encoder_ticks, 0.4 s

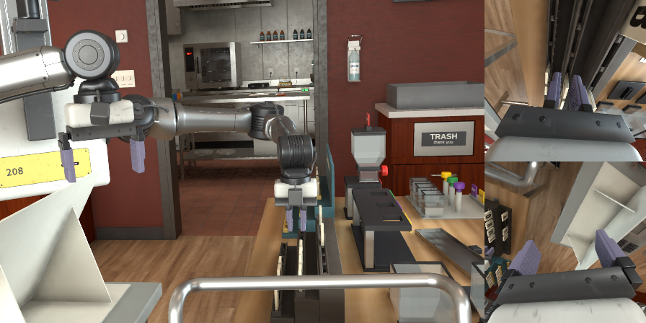R joints 103 6 -84 72 -80 101 -112, 552 46 358, 0 0 -100, 0 -100 0, 94. L joints 32 84 -40 110 83 -85 -10, 400 500 136, 0 0 -100, 57 82 0, 18. Torso joints 280. Base. Camera 1329 -110 508, -87 45 -19, 46 88 -5
3218,2111,1092,2870,1140,3193,777,94,2417,3005,1594,3305,2990,1083,1931,18,280,0,0,2048

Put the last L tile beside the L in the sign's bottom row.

3218,2111,1092,2871,1140,3193,778,94,2474,2892,1601,3243,2931,998,1933,18,280,0,0,2048
